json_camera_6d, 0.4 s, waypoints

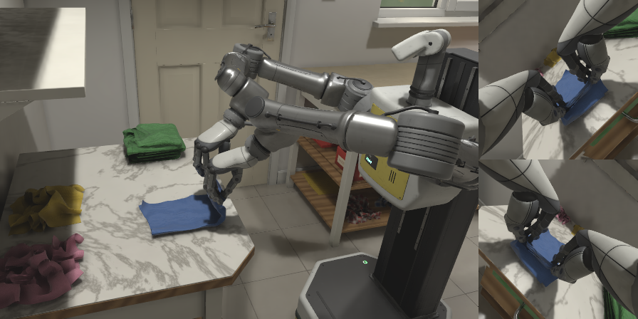R -77 41 1112, -13 89 44, -83 14 -53, 0, tips 18 44 133, 26 57 136, 6 56 135, -11 52 132. L -45 86 1030, -15 87 47, 99 9 14, 0, tips 17 -43 133, 24 -58 135, 6 -57 135, -11 -53 131. Base. Camera 1457, 5 -87 -49
{"right": {"position": [-0.077, 0.041, 1.112], "rotation": [0.536, 0.435, -0.724, -0.834, 0.139, -0.534], "gripper": 0.000, "thumb": [0.018, 0.044, 0.133], "index": [0.026, 0.057, 0.136], "middle": [0.006, 0.056, 0.135], "ring": [-0.011, 0.052, 0.132]}, "left": {"position": [-0.045, 0.086, 1.030], "rotation": [-0.077, -0.488, 0.870, 0.986, 0.095, 0.140], "gripper": 0.000, "thumb": [0.017, -0.043, 0.133], "index": [0.024, -0.058, 0.135], "middle": [0.006, -0.057, 0.135], "ring": [-0.011, -0.053, 0.131]}, "base": [0.000, 0.000, 0.000]}

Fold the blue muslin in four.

{"right": {"position": [-0.106, 0.043, 1.101], "rotation": [0.538, 0.431, -0.724, -0.842, 0.230, -0.489], "gripper": 0.000, "thumb": [0.019, 0.059, 0.127], "index": [0.023, 0.047, 0.131], "middle": [0.006, 0.052, 0.133], "ring": [-0.011, 0.052, 0.132]}, "left": {"position": [-0.073, 0.089, 1.018], "rotation": [-0.074, -0.490, 0.868, 0.996, 0.002, 0.086], "gripper": 0.000, "thumb": [0.018, -0.056, 0.128], "index": [0.023, -0.049, 0.132], "middle": [0.006, -0.054, 0.133], "ring": [-0.011, -0.053, 0.131]}, "base": [0.000, 0.000, 0.000]}
